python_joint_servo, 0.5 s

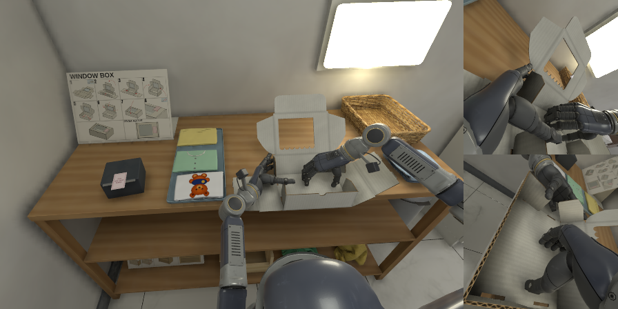R joints 24 62 -61 74 78 -78 -41, 535 -31 796, 1 1 -100, 19 98 1, 75, tips 15 1 124, 21 91 125, 4 91 125, -12 92 121, -27 94 108. L joints 56 22 -57 88 90 -45 25, 558 96 841, 14 -99 -2, -98 -14 13, 96, tips 19 12 123, 27 -141 100, 4 -134 117, -15 -124 115, -17 -33 72. Torso joints 435. Base. Camera 10 299 1400, 76 -3 -65, -6 -100 -2
right.servo_j([0.419, 1.077, -1.060, 1.298, 1.355, -1.357, -0.716])
right.gripper.move(0.075)
right.move_thumb(0.015, 0.001, 0.124)
right.move_index(0.021, 0.091, 0.125)
right.move_middle(0.004, 0.091, 0.125)
right.move_ring(-0.012, 0.092, 0.121)
right.move_little(-0.027, 0.094, 0.108)
left.servo_j([0.973, 0.384, -0.995, 1.541, 1.579, -0.786, 0.441])
left.gripper.move(0.096)
left.move_thumb(0.019, 0.012, 0.123)
left.move_index(0.027, -0.141, 0.100)
left.move_middle(0.004, -0.134, 0.117)
left.move_ring(-0.015, -0.124, 0.115)
left.move_little(-0.017, -0.033, 0.072)
torso.move(0.435)
base.move(0.000, 0.000, 0.000)

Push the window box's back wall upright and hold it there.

right.servo_j([0.418, 1.061, -1.071, 1.279, 1.347, -1.349, -0.733])
right.gripper.move(0.073)
right.move_thumb(0.015, 0.004, 0.125)
right.move_little(-0.028, 0.093, 0.107)
left.servo_j([0.973, 0.374, -0.996, 1.528, 1.594, -0.805, 0.412])
left.move_thumb(0.008, 0.014, 0.122)
left.move_index(0.027, -0.147, 0.093)
left.move_middle(0.004, -0.122, 0.122)
left.move_ring(-0.014, -0.121, 0.116)
torso.move(0.434)
